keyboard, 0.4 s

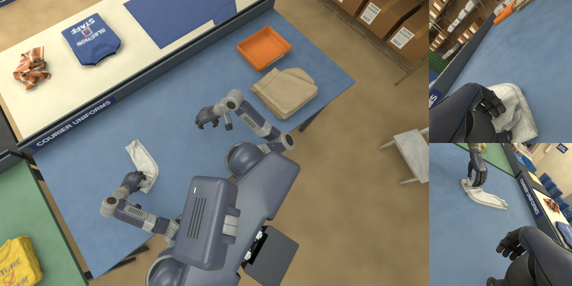R -45 1043 456, 0 100 0, -100 0 -7, 44, tips 15 17 124, 21 76 125, 4 76 125, -13 77 122, -28 79 109. L -388 1186 205, 4 99 14, -35 14 -93, 30, tips 15 -25 124, 21 -69 125, 4 -69 125, -13 -70 122, -27 -71 110. Base. Camera 2016, -1 94 33, 100 1 0

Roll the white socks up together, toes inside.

L> d1 f3 w1 k7 j3 x1
